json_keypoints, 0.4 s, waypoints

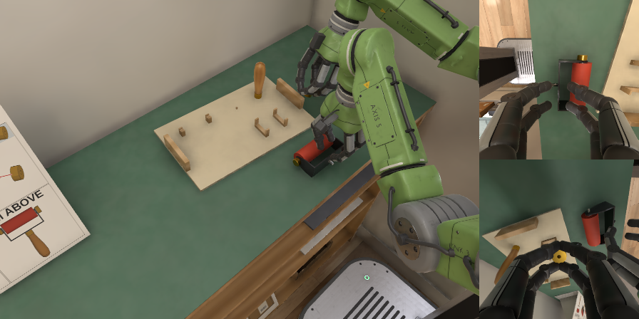R 489 -17 118, 6 36 -93, -92 37 9, 0, tips 19 -3 146, 18 6 146, -18 4 146, -18 -5 145. L 359 39 72, 1 0 -100, 100 -2 1, 23, tips 18 20 147, 18 -19 146, -18 -20 147, -18 20 147. Base. Camera 118 552 712, 44 -41 -80, -67 -74 1
{"right": {"points": [482.3, -59.5, 229.6, 498.3, -20.4, 116.9, 479.8, -12.9, 118.6], "thumb": [18.7, -3.4, 145.9], "index": [18.4, 6.0, 145.8], "middle": [-18.4, 4.3, 145.6], "ring": [-18.4, -5.3, 145.5]}, "left": {"points": [357.8, 39.1, 191.6, 380.3, 38.3, 71.8, 337.5, 39.4, 71.4], "thumb": [18.0, 19.6, 146.8], "index": [18.4, -19.3, 146.3], "middle": [-18.4, -19.6, 146.7], "ring": [-18.4, 19.6, 146.7]}, "base": [0.0, 0.0, 0.000]}

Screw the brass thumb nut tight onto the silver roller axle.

{"right": {"points": [437.4, -92.3, 244.4, 454.7, -28.9, 143.5, 435.5, -33.0, 139.6], "thumb": [18.5, 20.9, 130.7], "index": [18.4, -28.6, 122.5], "middle": [-18.4, -28.9, 122.5], "ring": [-18.4, 27.5, 123.5]}, "left": {"points": [358.8, 39.4, 191.8, 380.3, 38.2, 71.7, 337.0, 39.3, 71.8], "thumb": [18.1, 19.7, 146.8], "index": [18.4, -20.2, 146.4], "middle": [-18.4, -19.6, 146.4], "ring": [-18.4, 19.6, 146.4]}, "base": [-0.5, 0.2, 0.000]}
